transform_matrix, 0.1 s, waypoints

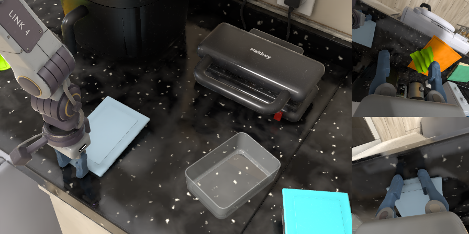R 314 -260 935, 0 0 -100, 17 99 0, 27. L 310 -25 1242, 0 0 -100, 0 100 0, 72. Base. Camera -90 -643 1671, 60 26 -75, 41 -91 1
right matrix: -0.985 0.171 -0.002 0.314 0.171 0.985 0.000 -0.260 0.002 0.000 -1.000 0.935; gripper: 0.027
left matrix: -1.000 0.000 -0.001 0.310 0.000 1.000 0.000 -0.025 0.001 0.000 -1.000 1.242; gripper: 0.072
base: 0.000 0.000 0.000

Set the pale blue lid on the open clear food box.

right matrix: -0.985 0.170 -0.001 0.315 0.170 0.985 0.000 -0.260 0.000 -0.001 -1.000 0.940; gripper: 0.000
left matrix: -1.000 0.000 0.000 0.311 0.000 1.000 0.000 -0.025 0.000 0.000 -1.000 1.243
